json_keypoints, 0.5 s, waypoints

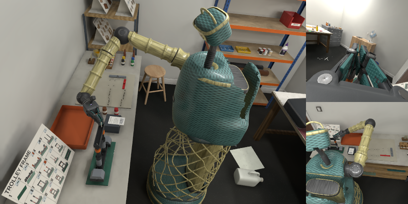R 631 191 313, -61 79 0, 79 61 0, 6. Base. Camera 399 1040 1223, -5 -75 -65, -99 -2 10
{"arm": {"points": [704.5, 95.8, 312.8, 620.9, 182.8, 312.7, 641.1, 198.5, 312.7]}, "base": [0.0, 0.0, 0.000]}

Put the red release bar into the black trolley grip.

{"arm": {"points": [707.3, 91.9, 312.3, 613.2, 170.8, 312.2, 654.2, 202.6, 312.2]}}
